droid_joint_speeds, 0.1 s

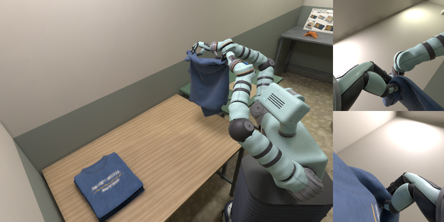R joints 67 133 -27 102 99 -45 51, 466 -493 561, 72 -18 -66, 64 -17 75, 5, tips 10 20 104, 18 37 104, 3 39 106. L joints 139 13 -53 79 62 -48 78, 306 -339 576, 29 -77 -58, -20 54 -82, 0, tips 18 -28 105, 18 -43 106, 3 -39 105. Torso joints 189. Base. Camera 519 679 1027, 9 -79 -61, -100 -6 -7

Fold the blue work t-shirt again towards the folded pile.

[0.01, 0.00, -0.01, 0.00, 0.00, 0.00, -0.01, 1.00, 0.000, 0.000, 0.000, 0.000, 0.000, 0.000, 0.000, 0.000, 0.000, 0.00, 0.00, 0.00, 0.00, 0.00, 0.00, 0.00, 1.00, 0.000, 0.000, 0.000, 0.000, 0.000, 0.000, 0.000, 0.000, 0.000, 0.000, 0.000, 0.000, 0.00]
